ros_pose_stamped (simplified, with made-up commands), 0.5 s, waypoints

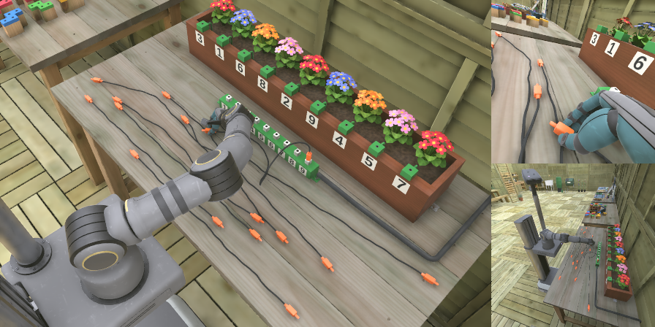R 536 251 15, -32 31 -90, 70 72 0, 9, tips 13 27 105, 18 48 106, 4 50 104. Base. Camera -2 -494 1035, 41 45 -79, 74 -67 0
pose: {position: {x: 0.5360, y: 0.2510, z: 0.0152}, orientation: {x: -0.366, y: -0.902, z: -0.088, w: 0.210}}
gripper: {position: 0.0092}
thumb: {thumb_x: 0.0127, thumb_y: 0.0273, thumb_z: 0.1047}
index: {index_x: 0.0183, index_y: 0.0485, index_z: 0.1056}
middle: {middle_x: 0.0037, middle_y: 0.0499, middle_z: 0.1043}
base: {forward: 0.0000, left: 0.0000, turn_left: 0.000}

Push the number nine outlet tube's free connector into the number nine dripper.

pose: {position: {x: 0.5419, y: 0.2215, z: 0.0778}, orientation: {x: -0.367, y: -0.922, z: -0.055, w: 0.114}}
gripper: {position: 0.0000}
thumb: {thumb_x: 0.0143, thumb_y: 0.0402, thumb_z: 0.1005}
index: {index_x: 0.0167, index_y: 0.0395, index_z: 0.1026}
middle: {middle_x: 0.0037, middle_y: 0.0463, middle_z: 0.1032}
base: {forward: 0.0000, left: -0.0001, turn_left: 0.000}
